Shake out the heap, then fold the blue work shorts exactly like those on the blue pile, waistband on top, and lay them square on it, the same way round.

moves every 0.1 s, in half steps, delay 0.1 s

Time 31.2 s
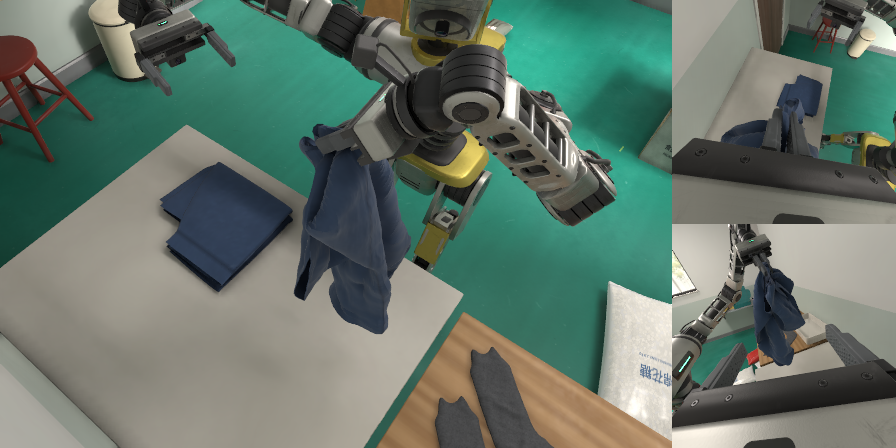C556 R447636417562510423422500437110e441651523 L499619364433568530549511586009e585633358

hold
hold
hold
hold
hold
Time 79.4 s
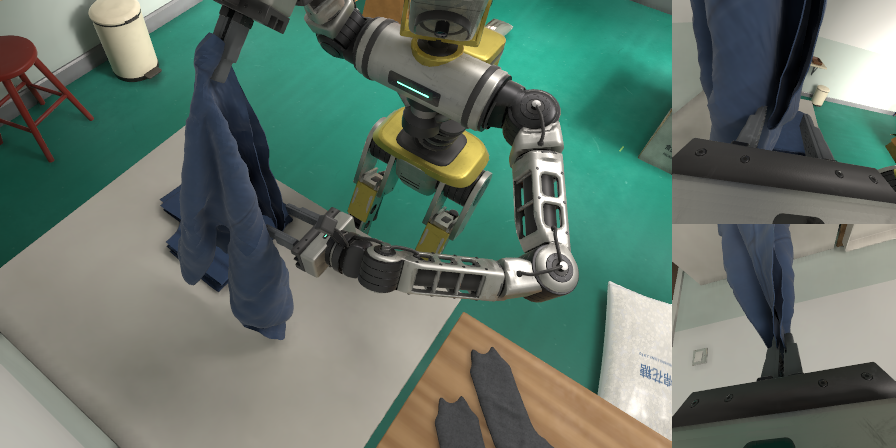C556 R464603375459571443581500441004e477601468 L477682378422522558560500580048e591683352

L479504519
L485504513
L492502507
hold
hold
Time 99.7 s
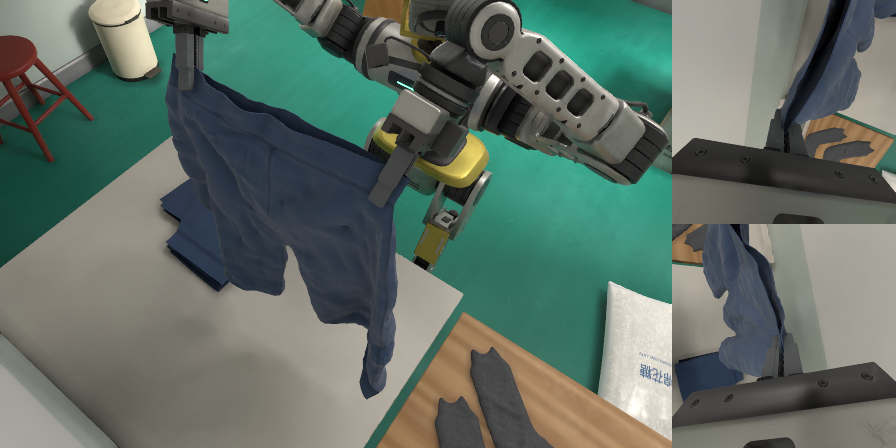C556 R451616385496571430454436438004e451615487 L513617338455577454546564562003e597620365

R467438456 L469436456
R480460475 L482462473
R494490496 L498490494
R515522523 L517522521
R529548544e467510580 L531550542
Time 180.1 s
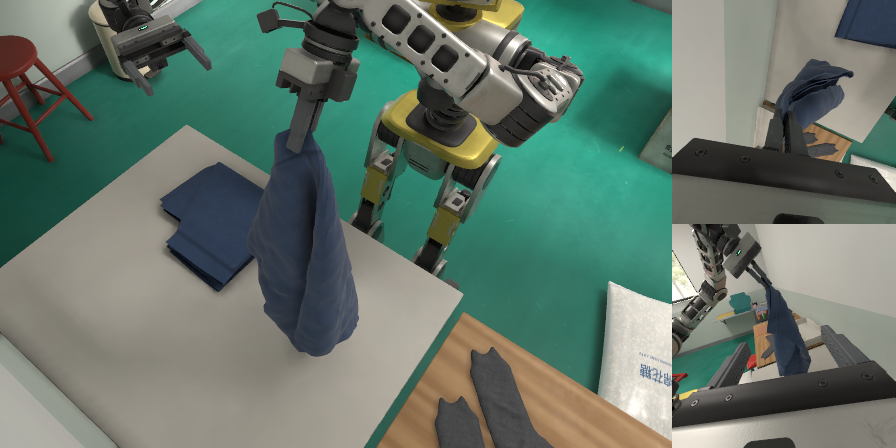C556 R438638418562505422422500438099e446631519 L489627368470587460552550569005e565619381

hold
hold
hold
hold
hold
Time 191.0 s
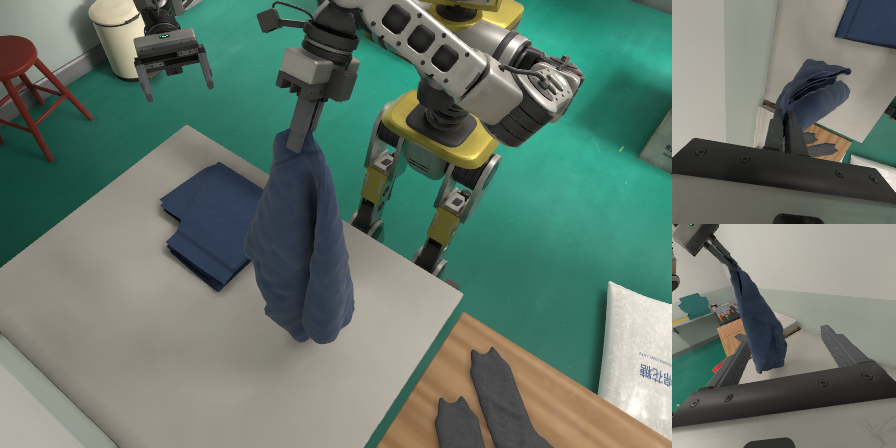C556 R434654426533511406406499466099e451640539 L489627369470587460552550569005e565619381

R535528486494510500500
R543522479492506499500e501552510 Le502498500
R552516475492504499500e500552502 Le502498500
R556508472490502499500e496548498
R560500472490500499500e495542488
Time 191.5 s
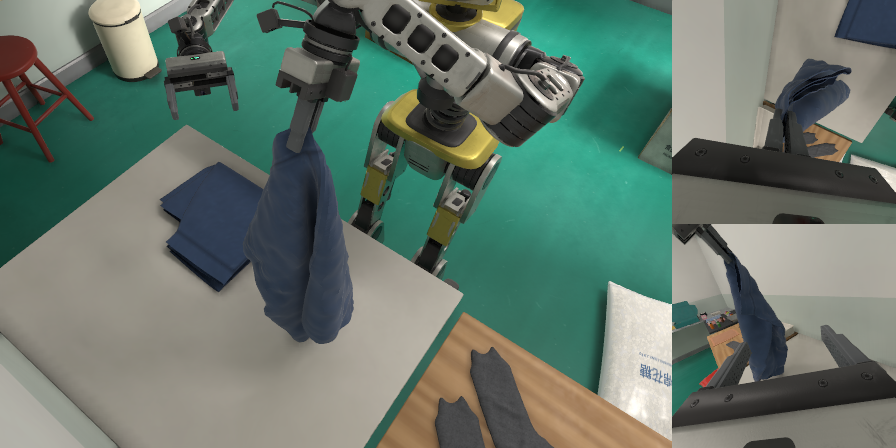C556 R445661421526505404404497474099e452654543 L489627368470587460552550569005e565619381

R564494472490498501500e495538488
R560492476490498501500e493528482
R551488479492496501500
R543488485494496502500
R533490490494498500500
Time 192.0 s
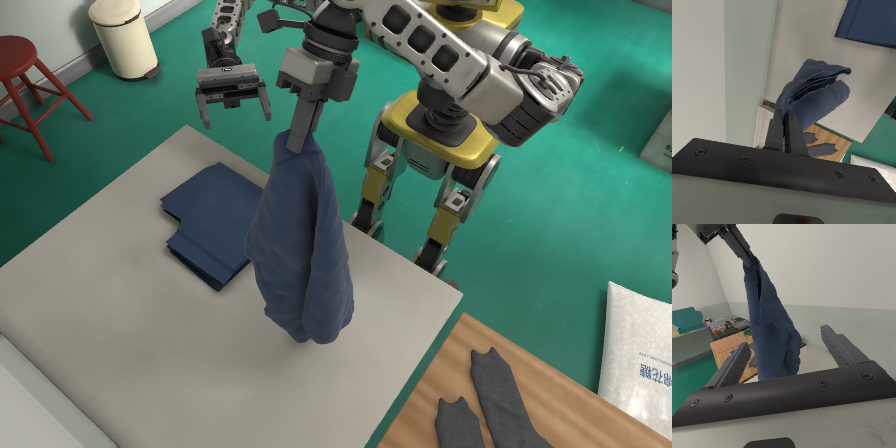C556 R461658414528496404404494472099e451663539 L489627368470587460552550569005e565619381

R522494493496498500500
hold
R502500500
hold
hold
R507502492496506500497
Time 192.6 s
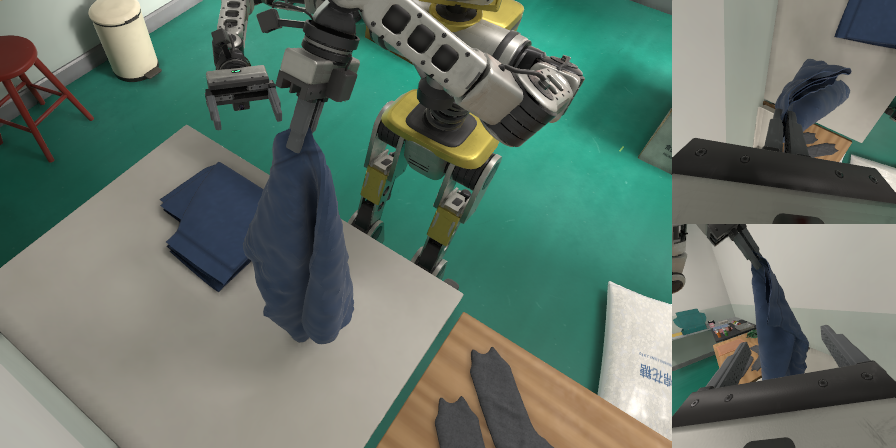C556 R465657413529494405404493471099e450666537 L489627368470587460552550569005e565619381

R513502485494514500493
R521504477492522499500
R528506472490528501494
R530506470490530501500
R530506470490530501495
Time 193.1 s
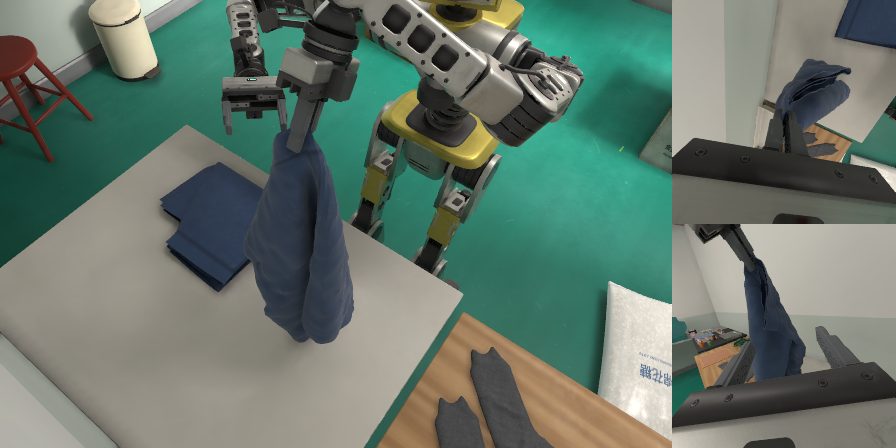C556 R469659408514488402401492487086e449672533 L489627369470587460552550569005e565619381

R530506472490530501500
R528506472488530501494e517586425
R528508472488530499500
R530508472490530499495
R530506472490530499500
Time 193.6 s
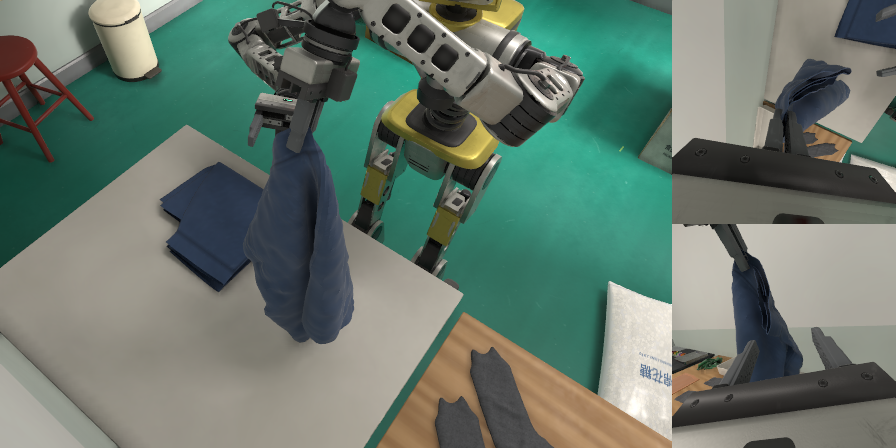C556 R477660400486477404402491516075e452692514 L489627368470587460552550569005e565619381

R528506474490530499497
R523506479492524501500
R519504487494516502500
R508502493496508500500
R502500498
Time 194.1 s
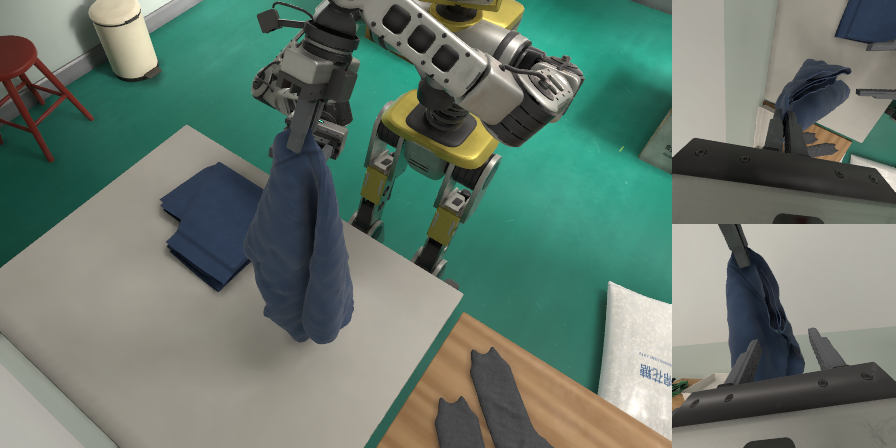C556 R485662394464470412409493540067e465709494 L489627368470587460552550569005e565619381

hold
hold
hold
R502500498500506498500
R502498494500512498500
R505496490500516498500
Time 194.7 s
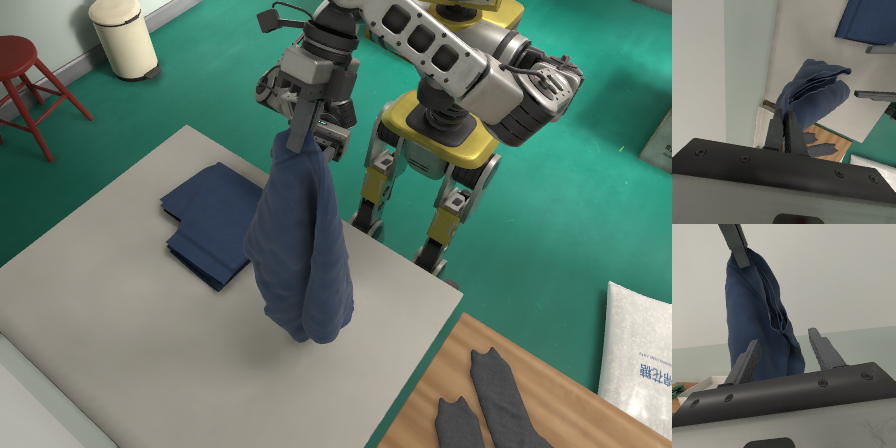C556 R485662393461469413410494543067e467711493 L489627369470587460552550569005e565619381

R505496490498522498500
R503496490498524496500
R501496490498524496500
R501494490498524496500
R501494492498524496500
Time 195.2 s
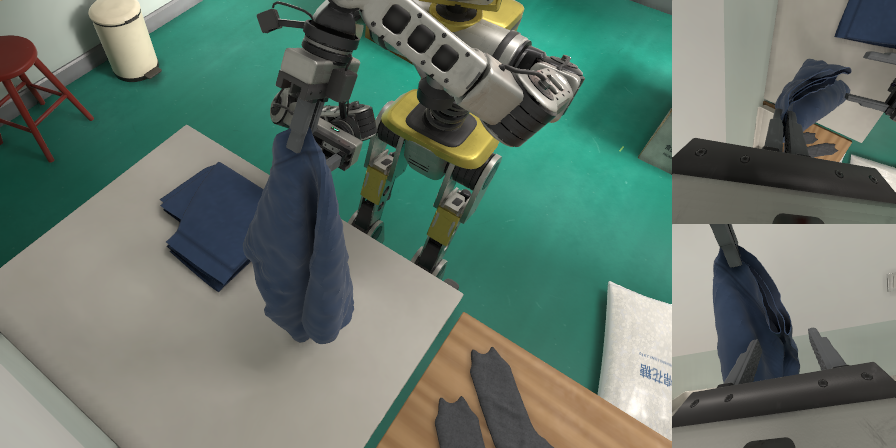C556 R485661390444470423420497560067e478715481 L489627368470587460552550569005e565619381

R498494494498524496500
R494496494498524496500
R492494493500524498500
R490494493500524500500
R489494491500524500500
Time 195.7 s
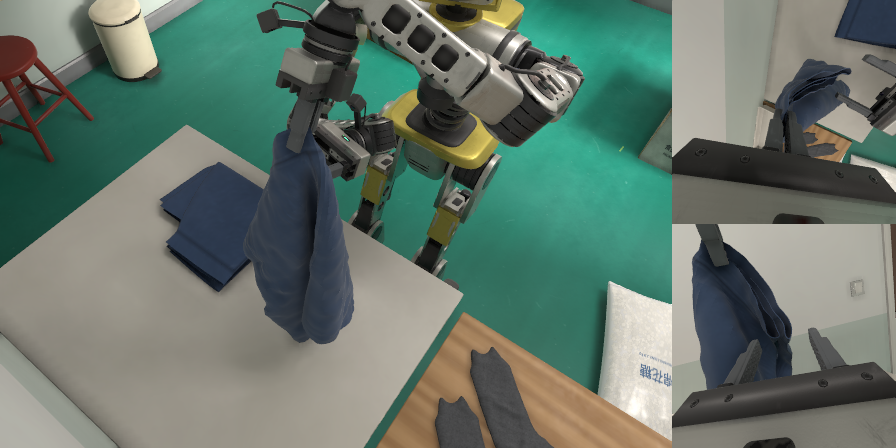C556 R485659388426471439436500577067e488715469 L489627368470587460552550569005e565619381

R487492491500524500500
R485492489500524500500
R483494487500524500500
R481492487500524500500
R481494487500522500500
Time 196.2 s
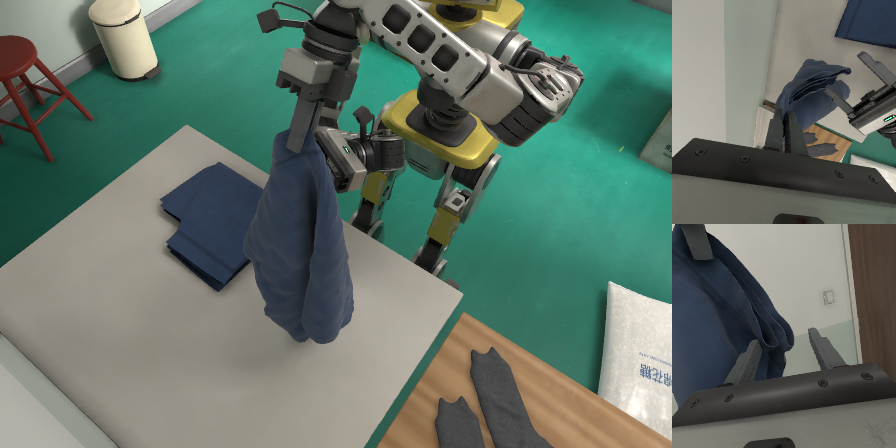C556 R480657385414471458456500590067e494711460 L489627368470587460552550569005e565619381

R483494489500518500500
R488496493500514500500
R494498498
hold
hold
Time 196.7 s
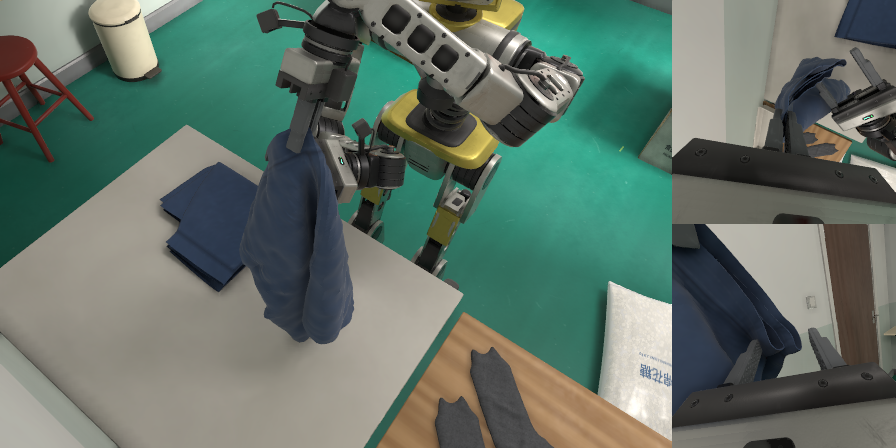C556 R477656383409471471470500595067e496707454 L489627368470587460552550569005e565619381

hold
hold
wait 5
R500498498500496500500
R500498494500490498503
R499498492502484496500
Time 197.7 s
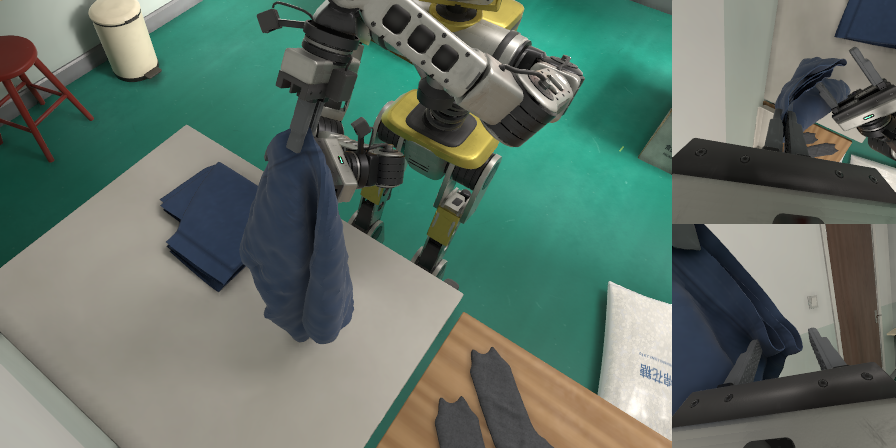C556 R477656382409471469468500595068e496708454 L489627368470587460552550569005e565619381

R499498490502480496500
R501498490502480496500
R501496490502480496505
R501496490502478496500
R501496490502478498500
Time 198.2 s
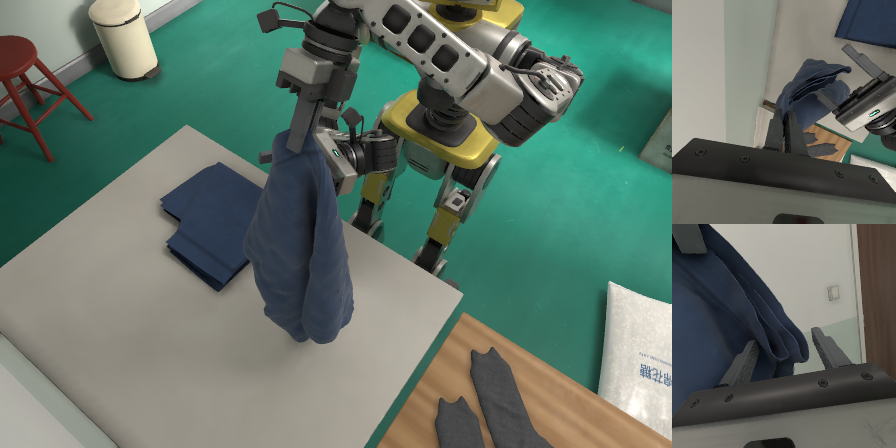C556 R477655380416475452450500587075e493709457 L489627368470587460552550569005e565619381

R501496490502478498500
R501498490502478496503
R501498492502484496500
R500498496500488498500
R500498498
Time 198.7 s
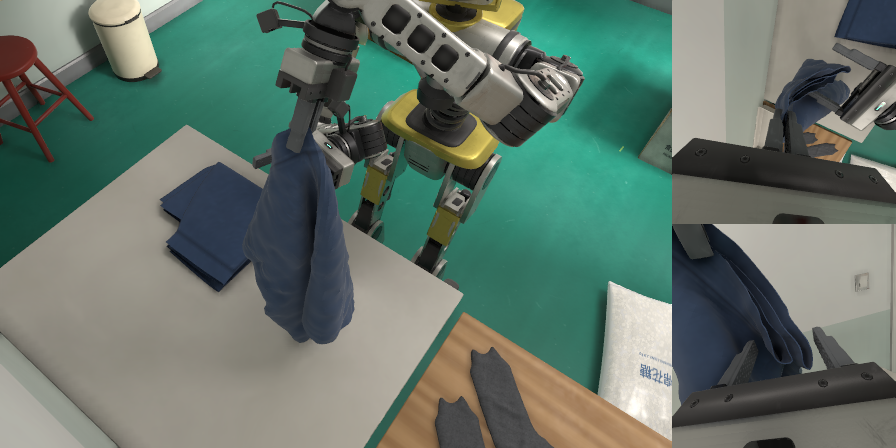C556 R477654377426479437435500576078e489710461 L489627368470587460552550569005e565619381

hold
hold
hold
hold
hold
hold
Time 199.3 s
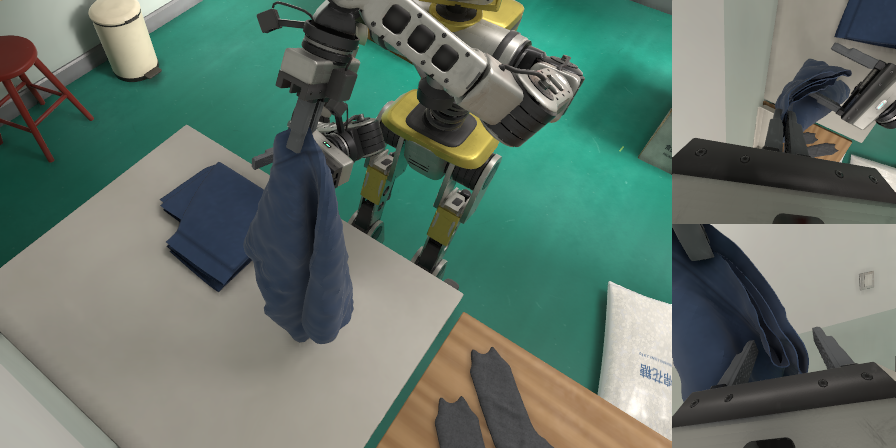C556 R477654377427479436434500575078e488711462 L489627368470587460552550569005e565619381

hold
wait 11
R500500500500500500487
R498500500500500500473
hold
R496500502500500500487
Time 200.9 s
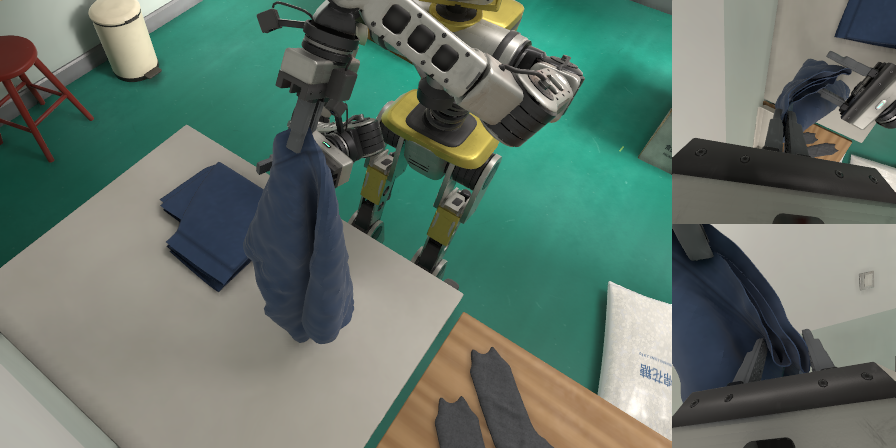C556 R476654377427479436434500575051e488711461 L489627368470587460552550569005e565619381

hold
R498500500500500500490
R498500500500500500490
R498500502500500500490
R498500502500500500490
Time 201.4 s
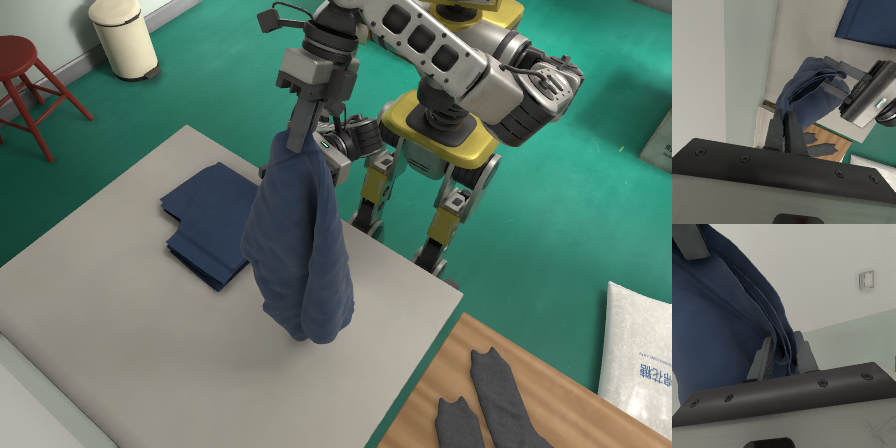C556 R476654377427479435434500575018e488711462 L489627368470587460552550569005e565619381

R498500500500500500493
R498500500
hold
hold
R500500502500500500495
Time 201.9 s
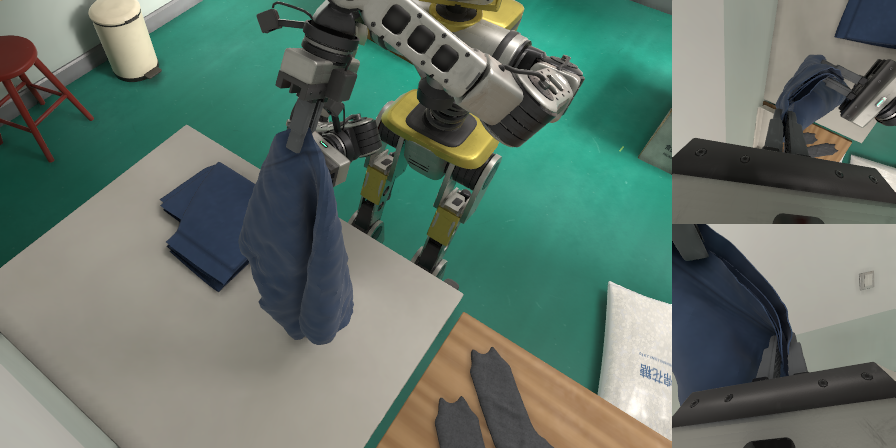C556 R475654377427479435434500575011e487711462 L489627369470587460552550569005e565619381

R500500500502500500495
hold
hold
hold
hold
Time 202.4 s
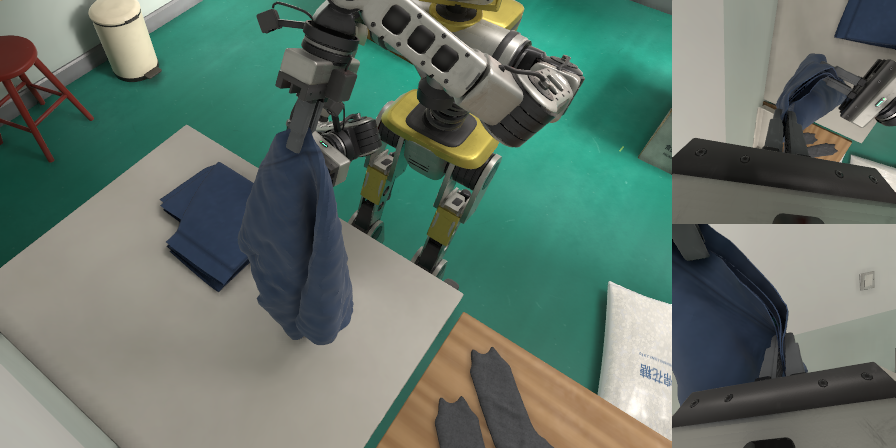C556 R475654377427479435434499575007e487710462 L489627369470587460552550569005e565619381

hold
hold
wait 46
R500498500496496504500 L504498498500500500500
R502494498493492510500 L506498496502502502500
R504488496491486515500 L507500492504504506500e523498487
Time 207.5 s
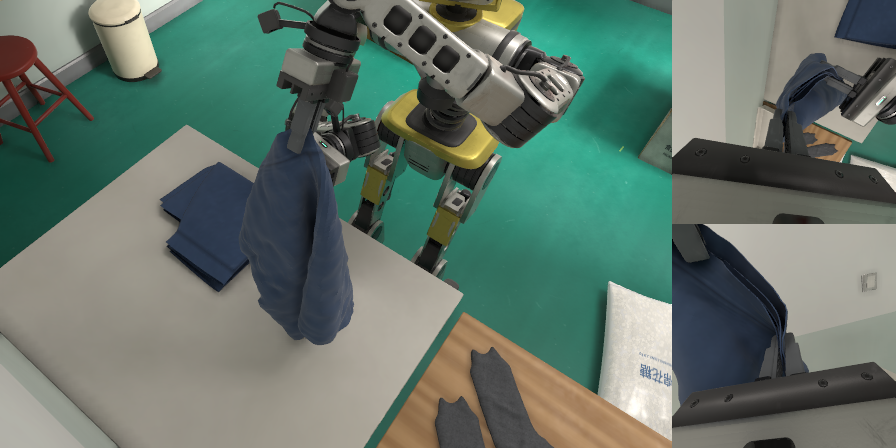C556 R475654377429476434432499573007e487711463 L489627368470587461552550569005e565619381

R504484494487482519500 L509500491504506506500e529498484
R506482494487480521500 L510500493504506506500e525502484
R508484495489480521500 L508502493504506506500
R508484495492478524500 L509502491506504506500
R508484493494478524500 L508500493506504506500
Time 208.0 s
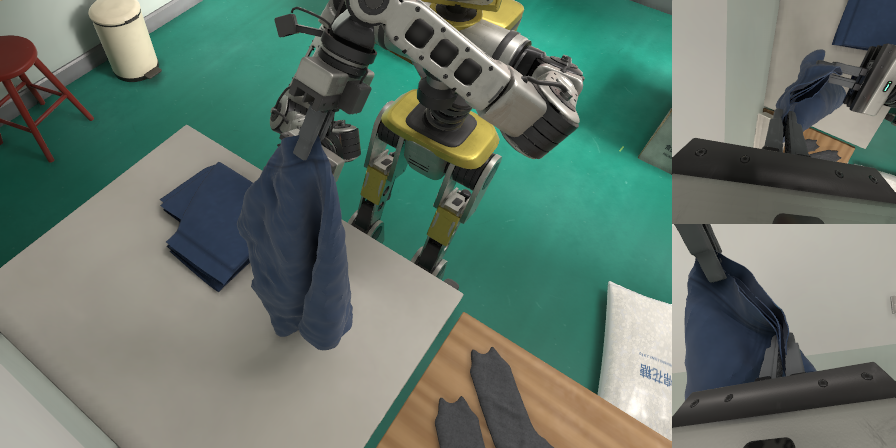C556 R477650375447457427421492561007e477710470 L491627366462586465552551568005e572620376

R508484495494478524500 L508502493503506508500
R508484495496478524500 L508502493503506508500
R506486494498480524500 L509500491506506506500
R506488494500480524500 L509500491506506506500
R508486495502478526500 L508502493504504506500
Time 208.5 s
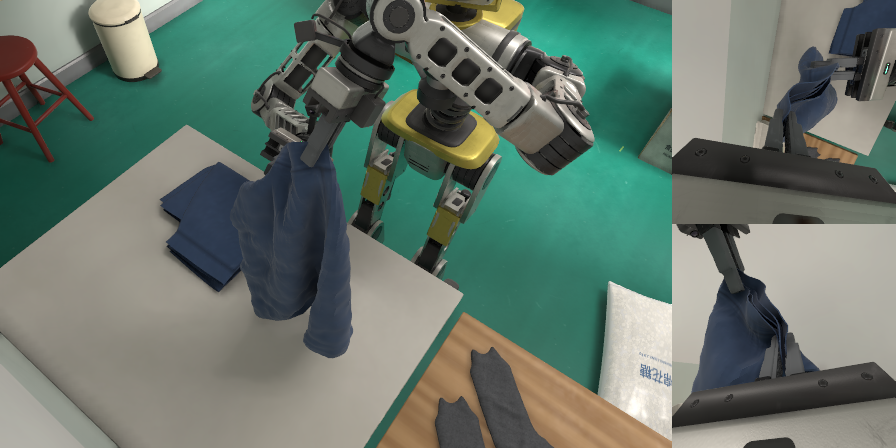C556 R479646374474446420414475545007e467705477 L494628363454584472552551568005e577623372

R510486497504478526500 L508500493504504506500
R508488497506480524500 L508500493504506506500
R506488494509482523500 L509502491504506506500
R508488493511482523500 L509502491505504508500
R508488495510480525500 L509500491505504508500
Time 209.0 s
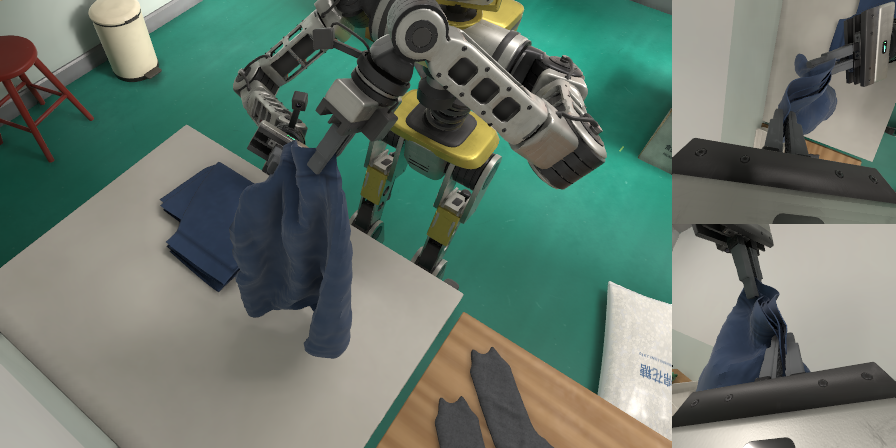C556 R481643372503449414416453526007e457697482 L496628361447582477552553567005e582627369

R508490495512482525500 L508500493504506506500
R508490495515484523500 L508500493504506506500
R508490495517484521500 L511500491505506508500
R508490497517484521500 L511502489505506508500
R506490494519486521500 L511502491504506506500
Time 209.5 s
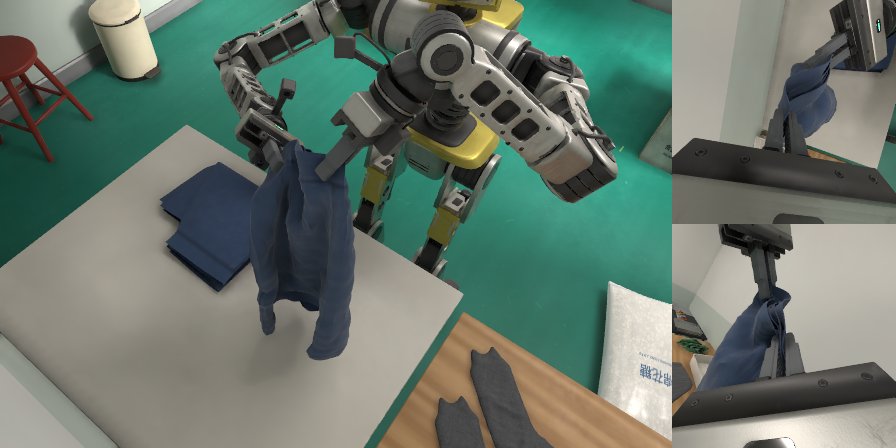C556 R484640370528464411426433504007e448682485 L499628358440578484551553567005e587631366

R504492494523488521500 L508500493504506506500
R506492496523488520500 L509500491505506508500
R504492494523490520500 L511500491505506508500
R504490494525492520500 L511502491503506508500
R502490496527496518500 L511502491503504508500
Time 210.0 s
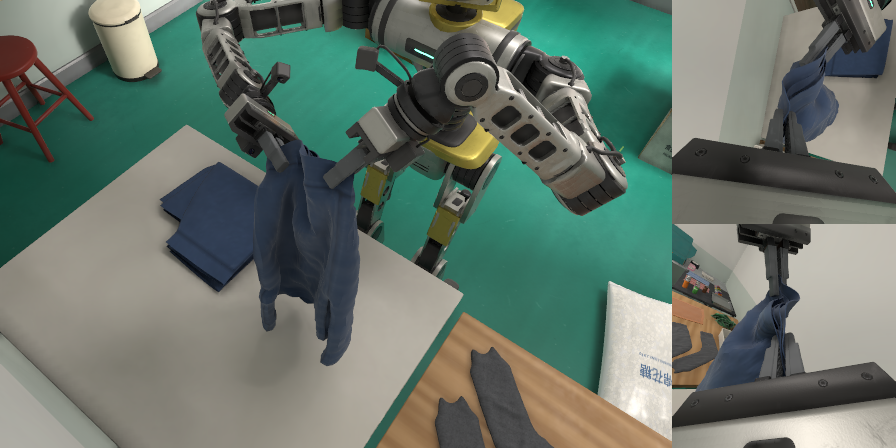C556 R485638369542491410441422481007e442659486 L501629356434574491551554566005e591635363

R502490496527498518500 L511500491505506508500
R504490494527498518500 L513500491505506508500
R502490494527502516500 L511500491505506508500
R502490494527504516500 L511500491505506508500
R500490496527506516500 L511500491504506506500
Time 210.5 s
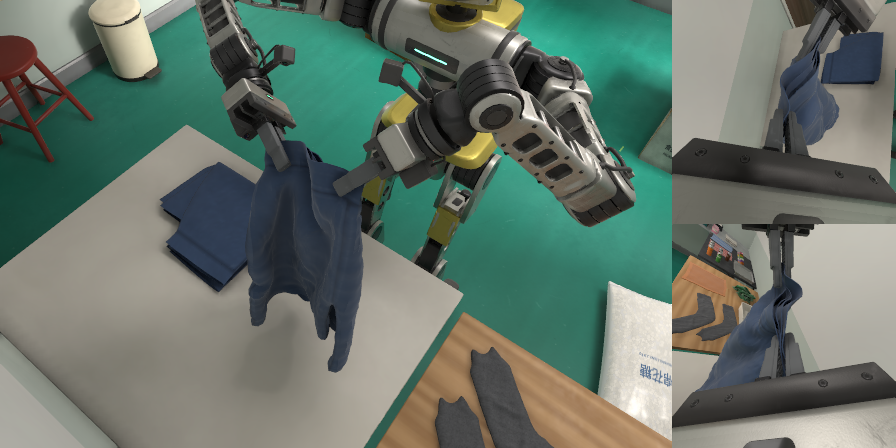C556 R486636367542521412454421459007e445634486 L504629353427569498550555566005e596640362

R500490496527508514500 L511500491504506506500
R500490496527510512500 L511500491505506508500
R500492494527512512500 L509502491505506508500
R500492494525514514500 L509502491503506508500
R500490496525514512500 L511500491503504508500
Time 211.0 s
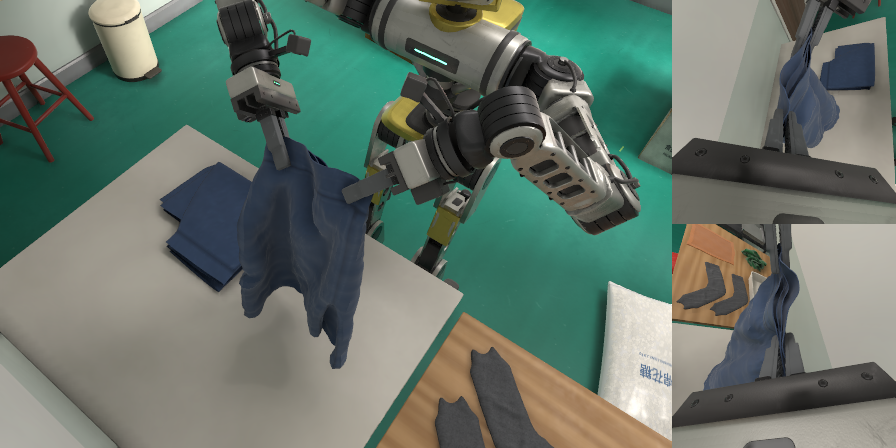C556 R486634366529549418459429443007e454615482 L507629350423563505550556566005e600644361

R500490498525516510500 L510500493506504506500
R498492498523520510500e551452479 L508500493504506506500
R498492496521520509500 L509500491504506506500
R498490496521520509500 L510500493504504506500
R498492498518518507500 L508500495504504506500
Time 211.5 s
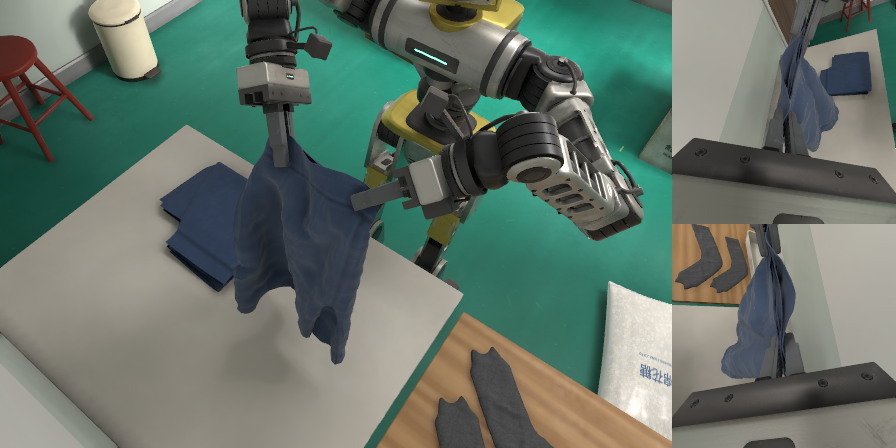C556 R485632365510568428454439436006e467603476 L509629348419557511549557566005e603647360

R500494500512512505500 L504500496
R500498502506506502500
L500498500500500500500
hold
hold
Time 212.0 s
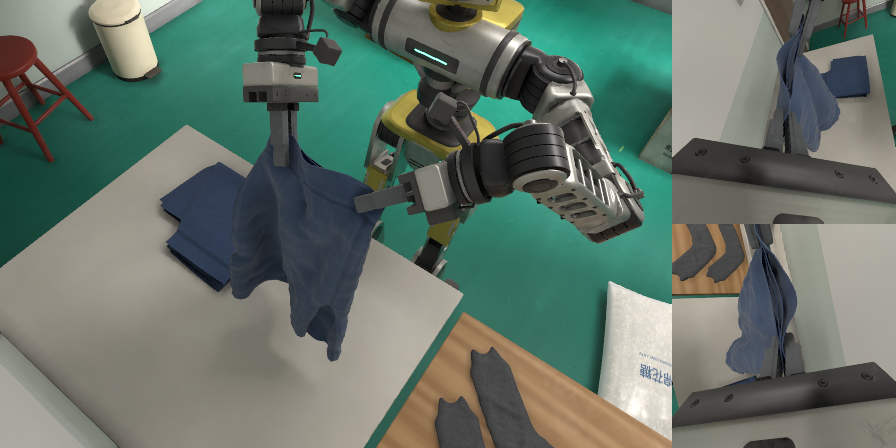C556 R485631364502574433451442435006e474599472 L510629347418555513549557566005e604648360

R500498500 L502500500
hold
hold
hold
hold
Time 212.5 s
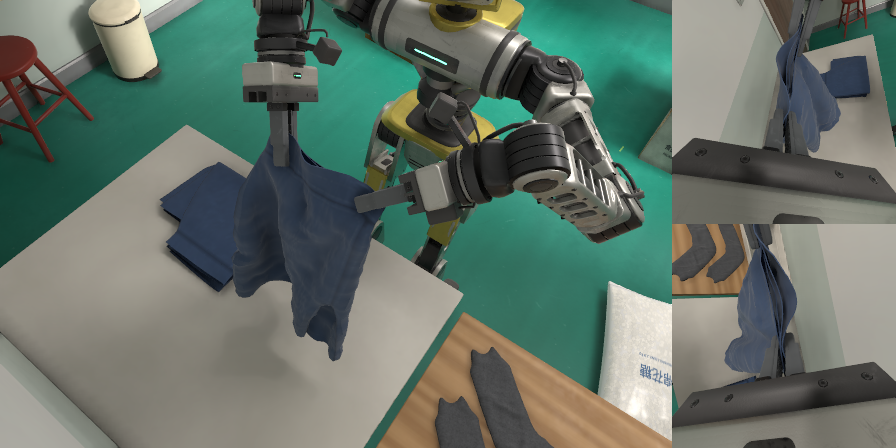C556 R485631364503574433451442435006e474599472 L510629347418555513549557566005e604649360

hold
hold
hold
hold
hold
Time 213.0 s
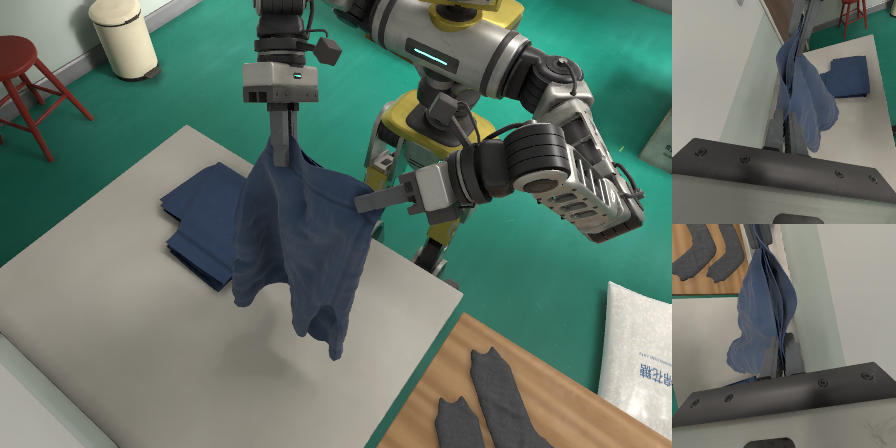C556 R485631364503574433451442435006e474599472 L510629347418555513549557566005e604649360

hold
hold
hold
hold
hold
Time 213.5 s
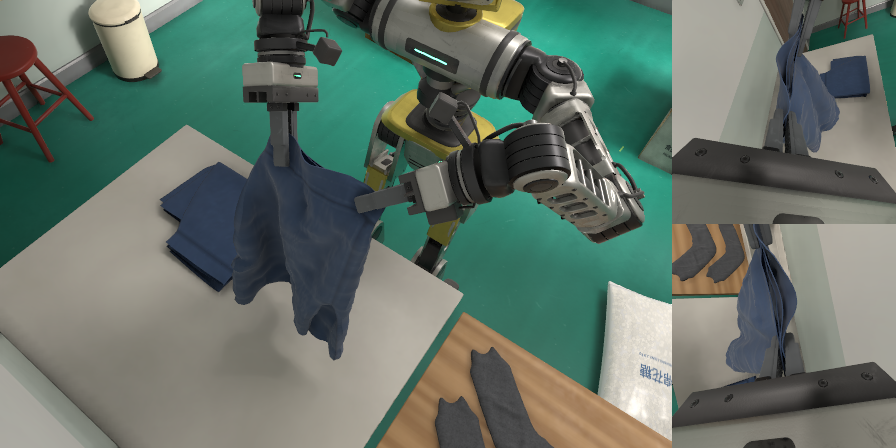C556 R485631364503574433451442435006e474599472 L510629347418555513549557566005e604649360

hold
hold
hold
hold
hold
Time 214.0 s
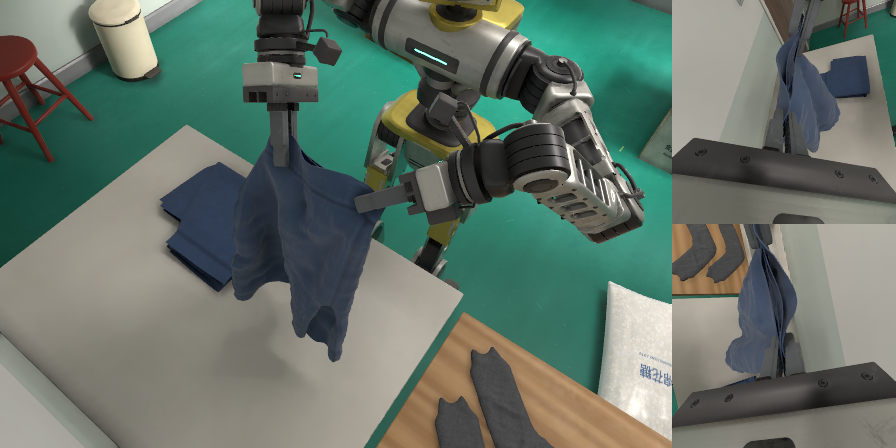C556 R485631364503574433451442435006e474599472 L510629347418555513549557566005e604649360

R487498485498500502500 L489500481498500502500
R472498466496500504500 L476500462496500504500
R457500447495502508500 L464500444494500506500
R448500435493502510500 L456500431490500507500
R448498435491502509500 L456500431490498507500
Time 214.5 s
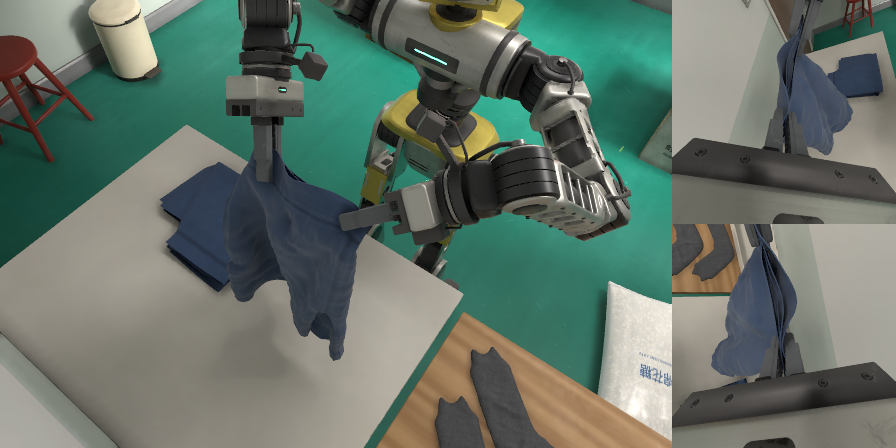C556 R479631356499572431453439437006e474602466 L504629338416553512547561563005e598647361

R450498439491502509500 L458500435490498507500
R453498445489502511500 L462502439488498507500
R455502449489504511500 L466504442488498507500
R457510451491504509500 L467512446490498507500
R461522455493502508500 L471524450492498507500
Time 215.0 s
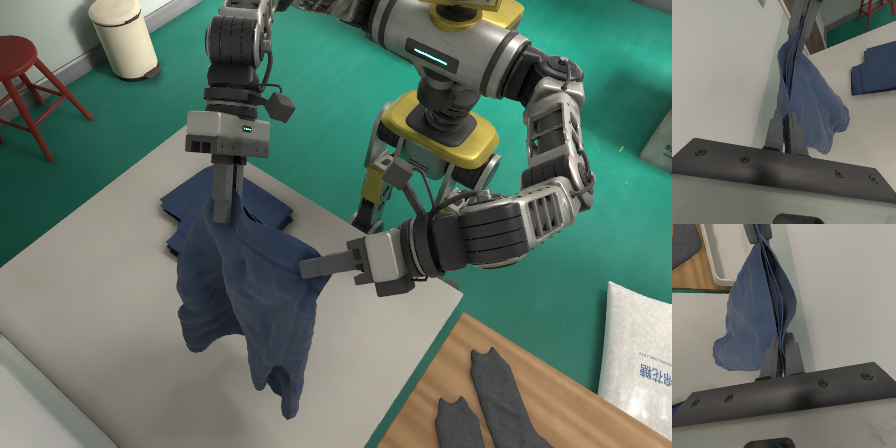C556 R466632339492566425458430443006e478613451 L492630322412547508543570557005e583641364

R470542468494502506500 L478544461494498506500
R481556483496502506500 L489558477494498502500
R499556508e470488524 L508558503498498500500
R518548529502500500500e467468544 L527552524502498498500
R527544544504500496500e473462546 L536550538502500496500
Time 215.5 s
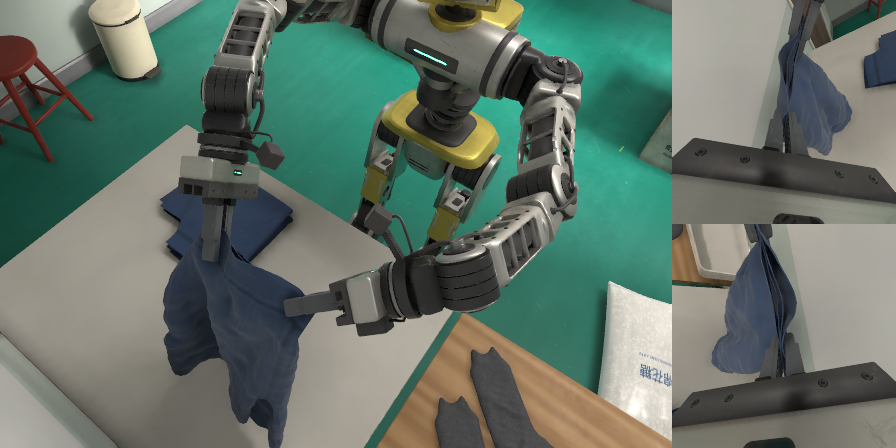C556 R463645335490563423460427445006e477620447 L489644317411545505540573555005e580647364

R529546550504502496500e481462545 L537548544504500496500
R531546552504502496500 L539548547506500496500
R535544554506500496500e485472539 L543544549506500496500
R536540558506500496500e486476537 L545542551504500494500
R536538558506500496500e486480535 L545540553504500494500
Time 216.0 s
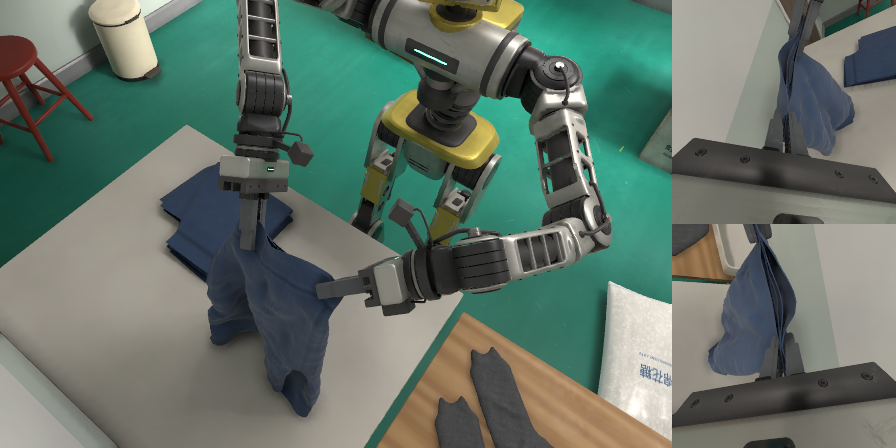C556 R473658348492567426457431442006e472611459 L499656330412548508543569558005e599663361

R534538558506502496500e484488531 L545540553506500494500
R536540556506502496500e480494529 L545542551506500494500
R536542556508500497500e480500525 L543542551506500494500
R534542556508500495500e482500523 L543542551506498494500
R535544554508500495500e481506519 L543546549506498494500
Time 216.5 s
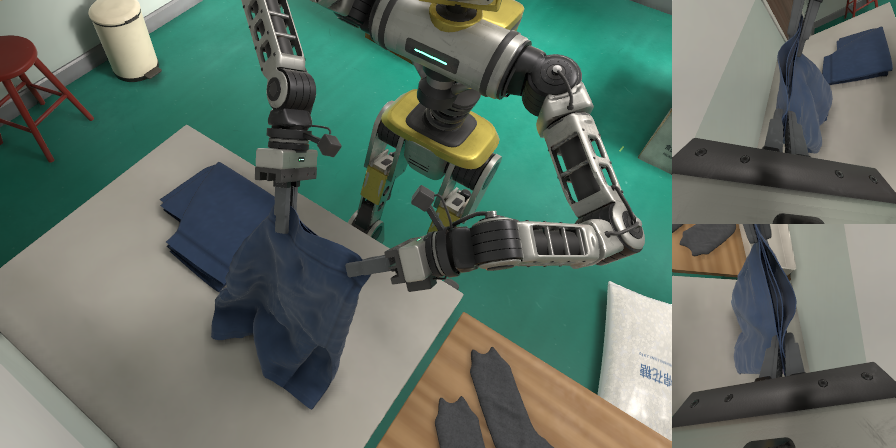C556 R484669363495571430454436438006e468608467 L510667345415551511546564562005e616670363

R535546554508500495500e487504515 L543546547507500492500
R535548554508502495500e495498512 L541548547508500493500
R535548554510502495500e495500508 L541548549508500493500
R535546554510500495500e484514505 L543548549508500493500
R535546554508500495500e482516505 L541548549508500493500
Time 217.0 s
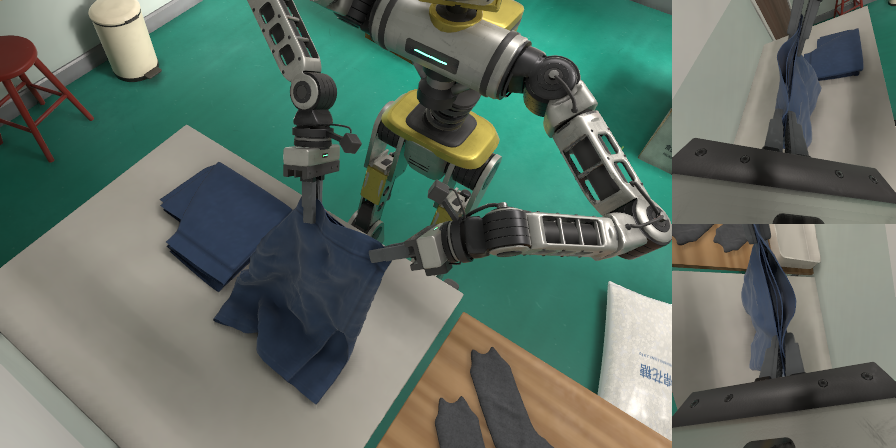C556 R494682376499576435451443434006e465608470 L520680359417554514549557566005e630673368

R533546554508502495500 L541546549507500492500
R535546554508502495500 L543544549507500492500
R536544556510500495500 L543544551509498491500
R536542558512500493500 L543544553511498491500
R538542559515502491500e498506494 L545542553513500489500
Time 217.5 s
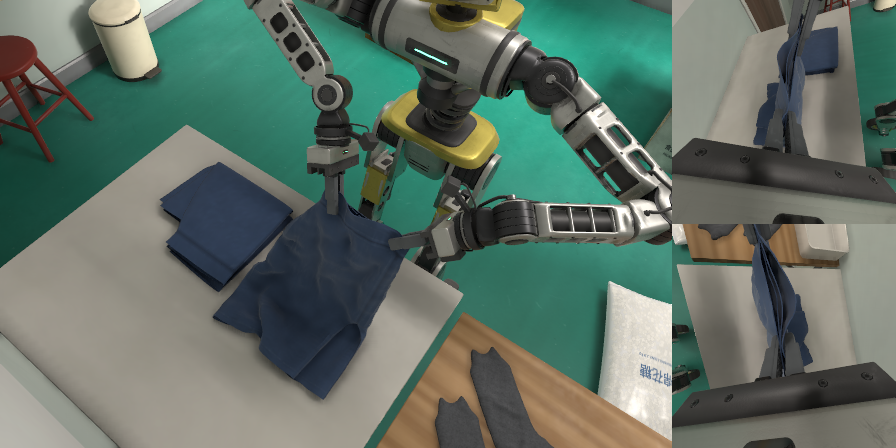C556 R504694390504581441448451430006e462612470 L530692373420558518552549570005e643671374

R538540561515502491500e501506492 L547540553515500489500
R540538561515500491500e499510492 L547538555513500489500
R540538561515500491500e497514490 L547538555513500487500
R535534554512500493500e499514488 L541532549513500489500
R525524542510500495500 L532524536508500493500
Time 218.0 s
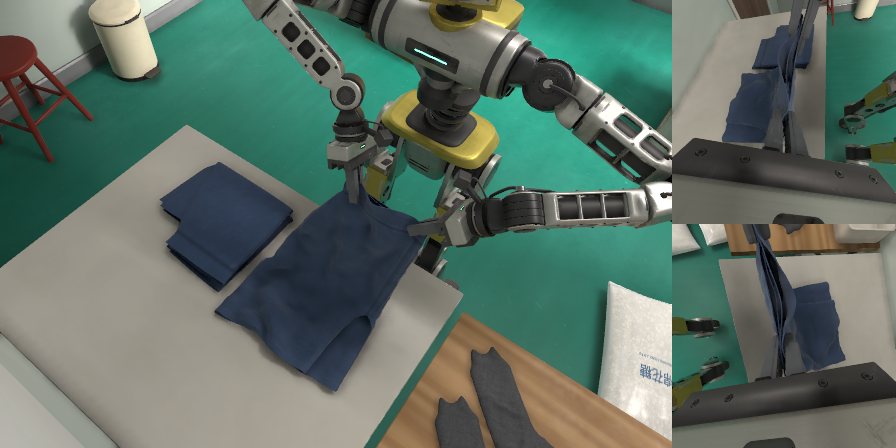C556 R516704405511587451444465425006e461615467 L541702387426562526555535575005e653665380

R514514529 L521514521504500494500
R505506514 L511508509
R500502506
hold
hold
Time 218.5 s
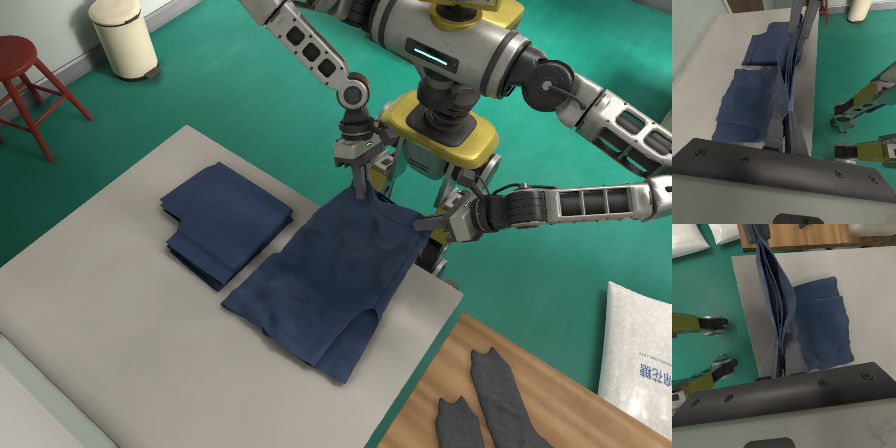C556 R519707410513588454444468424006e461617466 L544705392427563528556532576005e656662382

hold
L504500498
hold
hold
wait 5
R495472490500502502500 L501472484496500498500
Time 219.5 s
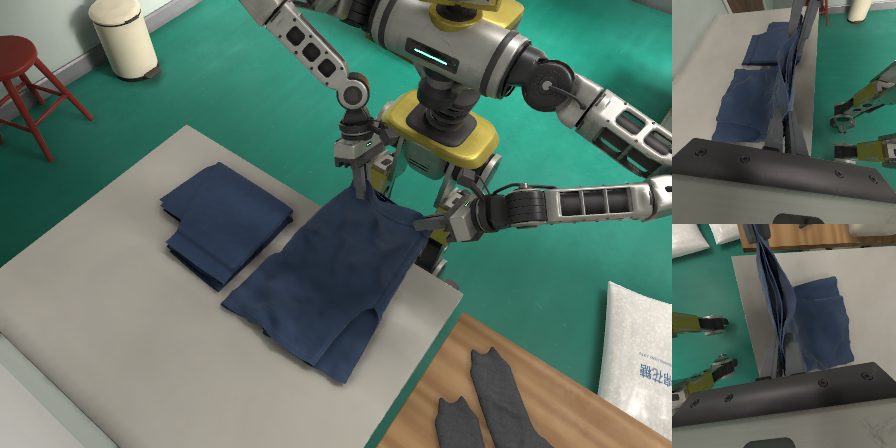C556 R519707410513588454444468424006e461617466 L544705392427563528556532576005e656662382

R490442473498502504500 L494440468494500500500
R479414457495500508500 L485414451492500503500
R470394444491500509500 L476394438490500505500
R468384438489500509500e512464537 L472386434488498505500
R466384440490502507500e510474527 L472386434488498507500
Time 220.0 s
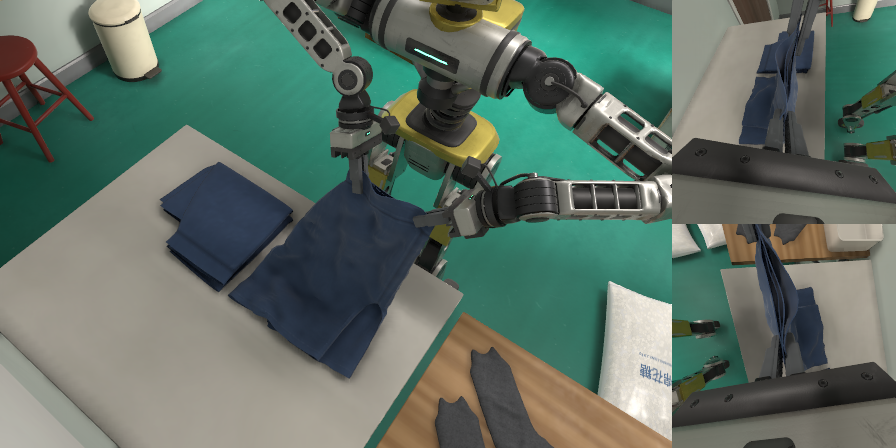C556 R515689400509586450445462426006e464608472 L541687382425562524556538574005e652663379

R470388442490502507500e507482516 L474388436490500507500
R471394446489500509500e509486509 L478394442490500507500
R477400454489500509500e514486505 L483400451488498507500
R486402463489500509500e518484503 L491404459488498507500
R494408474491500509500e520482501 L498410470490498507500
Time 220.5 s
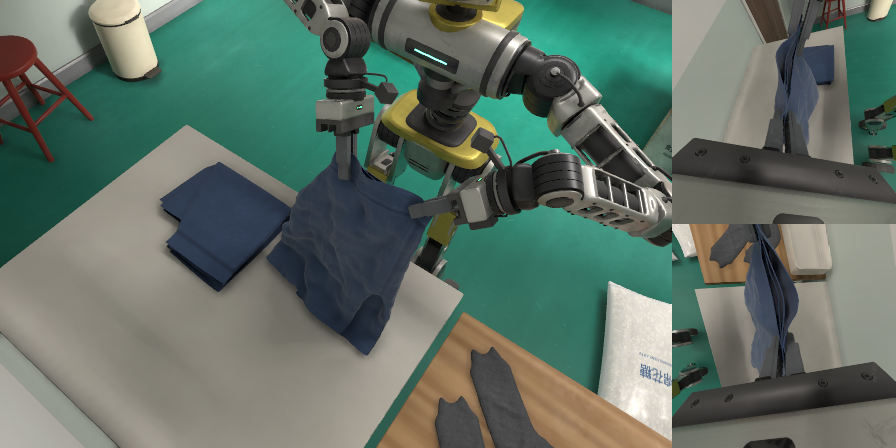C556 R508660384503581441448451430006e467603476 L533658366421558518552549570005e637664369

R499416480492500507500e520480501 L504418476490498505500
R503422486492500507500 L509424483490498505500
R499428482492500507500 L503430480492500505500
R462440439490502507500 L468442438490500507500
R421452393487502509500 L425454389485500509500
